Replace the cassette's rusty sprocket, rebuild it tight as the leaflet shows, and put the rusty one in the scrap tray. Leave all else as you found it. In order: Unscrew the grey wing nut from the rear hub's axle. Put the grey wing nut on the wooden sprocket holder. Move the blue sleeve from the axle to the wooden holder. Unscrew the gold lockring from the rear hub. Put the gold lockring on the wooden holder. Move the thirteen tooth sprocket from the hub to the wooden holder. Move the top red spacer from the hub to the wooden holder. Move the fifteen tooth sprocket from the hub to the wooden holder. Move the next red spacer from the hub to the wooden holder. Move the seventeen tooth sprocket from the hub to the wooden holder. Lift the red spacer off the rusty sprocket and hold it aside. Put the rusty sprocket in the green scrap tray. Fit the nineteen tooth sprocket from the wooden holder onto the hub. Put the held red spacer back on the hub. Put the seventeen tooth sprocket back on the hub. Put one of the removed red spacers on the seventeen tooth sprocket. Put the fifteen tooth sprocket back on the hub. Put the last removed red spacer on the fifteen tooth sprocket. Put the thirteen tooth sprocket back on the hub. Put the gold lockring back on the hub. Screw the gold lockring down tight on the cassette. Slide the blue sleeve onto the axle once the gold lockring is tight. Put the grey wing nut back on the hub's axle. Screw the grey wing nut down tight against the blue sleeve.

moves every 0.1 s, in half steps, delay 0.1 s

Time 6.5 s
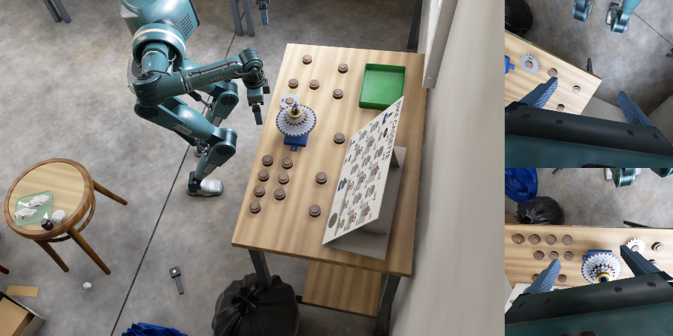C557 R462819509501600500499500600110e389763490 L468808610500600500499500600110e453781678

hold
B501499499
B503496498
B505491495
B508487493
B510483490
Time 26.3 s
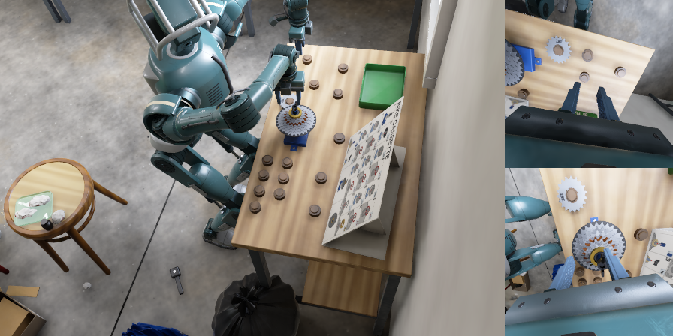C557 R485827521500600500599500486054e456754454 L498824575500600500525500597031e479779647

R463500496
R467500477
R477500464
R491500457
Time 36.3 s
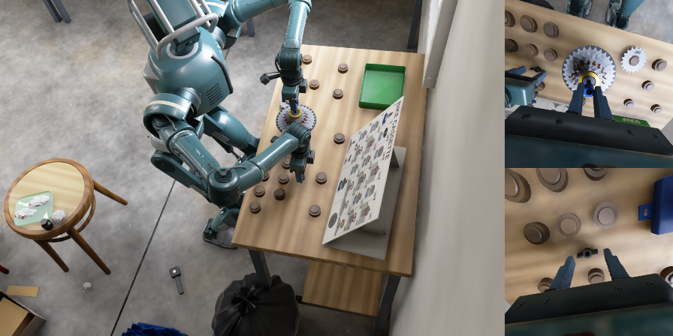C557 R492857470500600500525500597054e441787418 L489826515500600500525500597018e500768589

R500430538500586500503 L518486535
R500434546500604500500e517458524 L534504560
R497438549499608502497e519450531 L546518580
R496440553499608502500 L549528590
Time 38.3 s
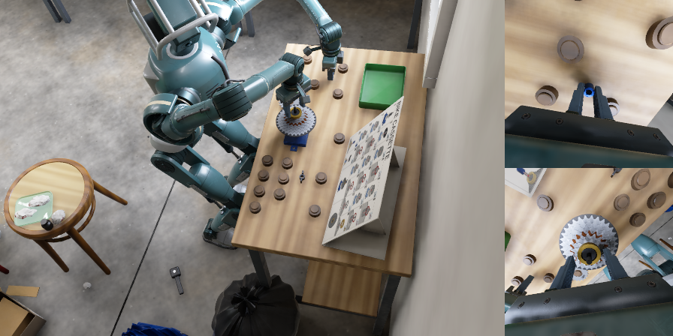C557 R491832514500600500411500454052e451745459 L524864576500600500525500597018e488791640

R500502500500522500500e497494508
hold
hold
hold
R500506500500500500500 L500506500
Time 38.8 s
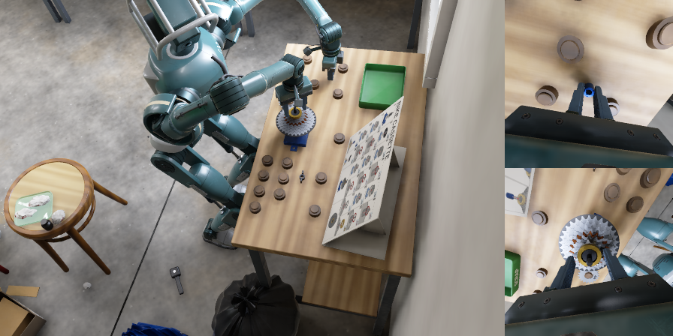C557 R491833514500600500407500463052e451744460 L524864576500600500525500597018e487791640

R498512499500502500500 L500512500
R498512499 L500512500
R500508500 L500508500
L500506500
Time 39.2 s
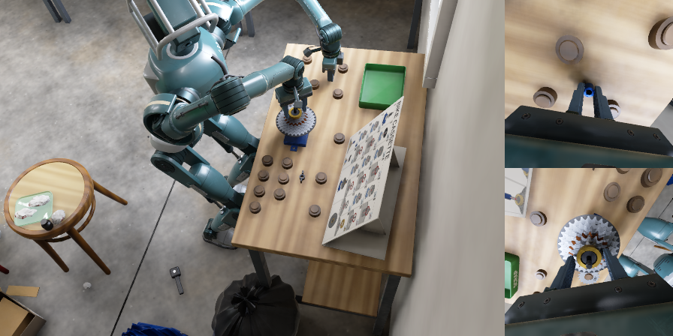C557 R491834514500600500407500464052e451745461 L524865576500600500525500597018e488792640

R500502500500500500481 L500504500500500500514
hold
hold
hold
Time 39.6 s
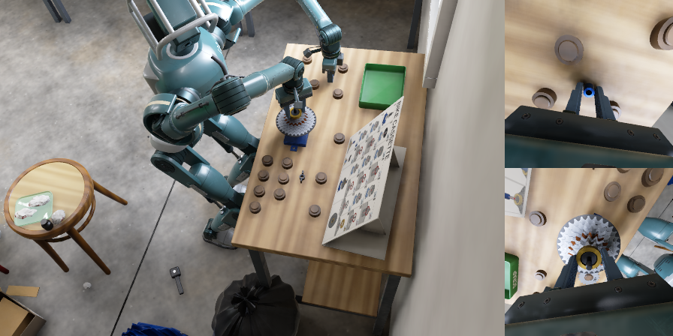C557 R490835514500600500407500464043e452745461 L524866576500600500525500597027e488792640

R500500500500492500500
R500500500500452500500
R500500500500406500500 L500498500
R500500500501384498500 L500490500
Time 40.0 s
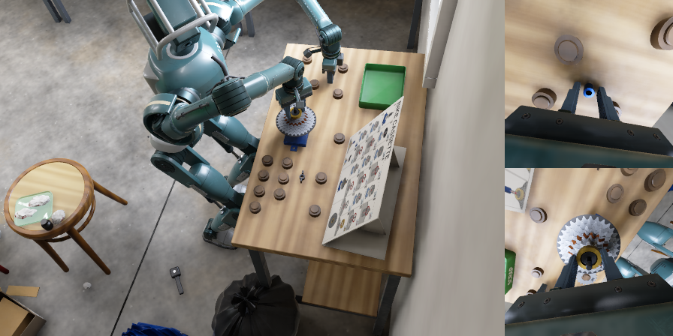C557 R490835514500600500413500451042e452746459 L524866576500600500525500597032e488792640

R499500502501382498500 L500480500
R499500502500382500500 L500466500
R499500502502382501500 L498450499
R500500500502382501500e511530480 L498436499e493472505
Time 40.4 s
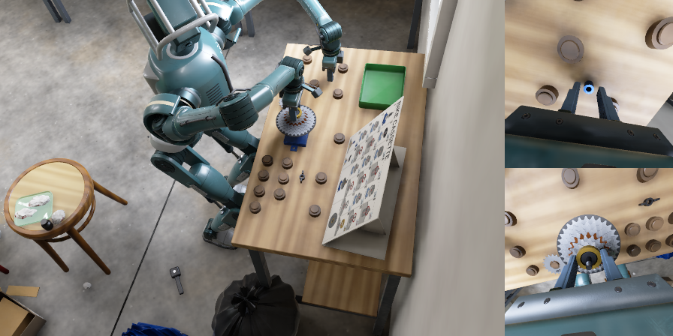C557 R491835514500600499482499402042e456754453 L524862576500600500525500597032e487791640

R500500500502384501500 L499428502
R498500499502384501500 L499426502
R498500499502384501500 L498428499
R498500499502382501500e507526488 L498434499
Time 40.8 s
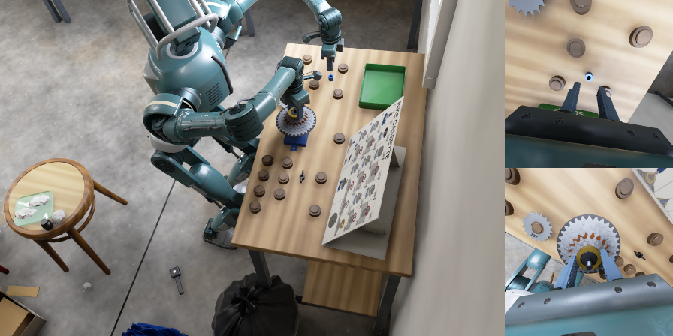C557 R491835514501600500565499424042e458761450 L524847577500600500525500597032e486785641

R500500500502382501500 L500444500
R500500500502382501500 L500460500
R500500500502382501500 L500474500
R500500500500384503500e505520494
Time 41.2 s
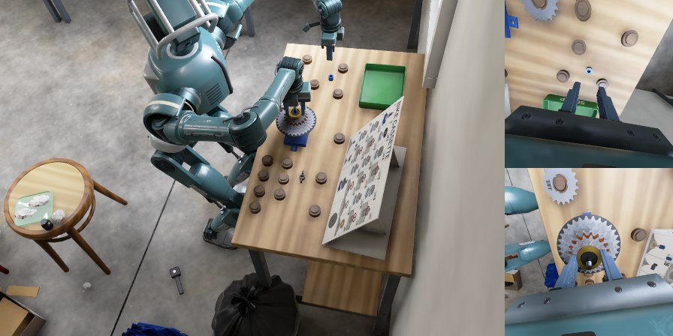C557 R490835514501600500600499503042e460767447 L524835577500600500525500597032e485782641

R500500500500384503500 L500498500
R500500500500384503500
R500500500500382503500
R500500500499382502500e505520497
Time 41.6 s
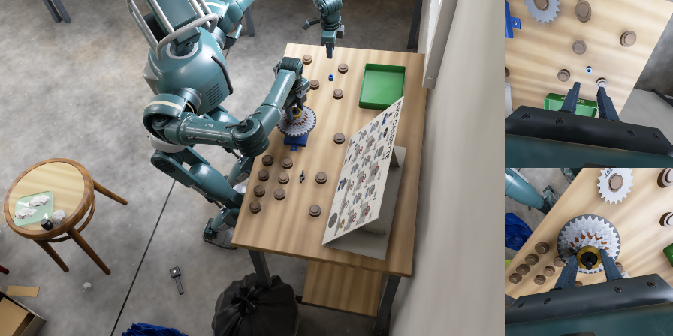C557 R490835514501600500561499579042e461772445 L524833577500600500525500597032e485781641

R500500500500382500500
R500500500500384500500e504514501
R500500500500390500500
R500500500500420500500
